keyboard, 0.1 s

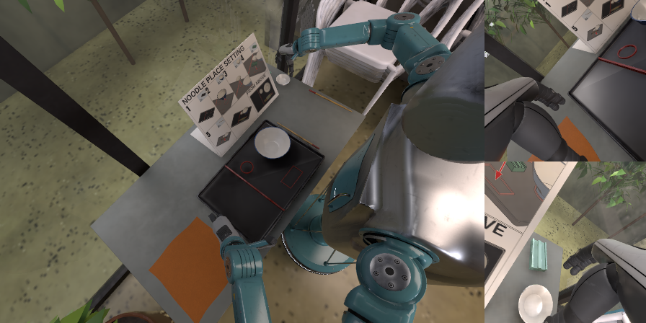R 144 779 804, 0 100 0, -51 0 86, 88, tips 15 -4 124, 21 98 126, 4 98 125. L -86 726 80, 0 100 0, 64 0 -77, 96, tips 15 12 123, 21 -106 124, 4 -106 125. Base. Camera 1681, -6 91 40, 100 6 0

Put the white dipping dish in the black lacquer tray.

R> f6 x1
